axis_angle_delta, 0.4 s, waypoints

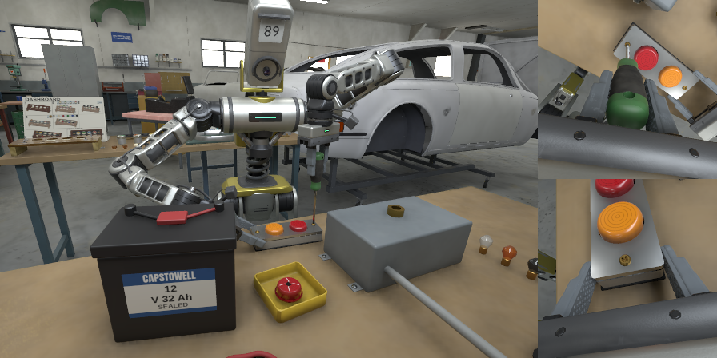R 416 -92 27, -4 84 -54, 100 5 0, 71. L 405 75 202, 0 2 -100, 45 -89 -2, 33. Base. Camera 1065 -221 426, -91 23 -34, 23 97 2

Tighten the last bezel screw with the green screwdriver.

right position: 0.0 0.0 0.0; rotation: -0.23 -0.08 0.97 0.4; gripper: 5.9
left position: -0.1 0.3 -0.3; rotation: 0.00 0.00 -1.00 53.8; gripper: 0.1
base: 0.0 0.0 0.0
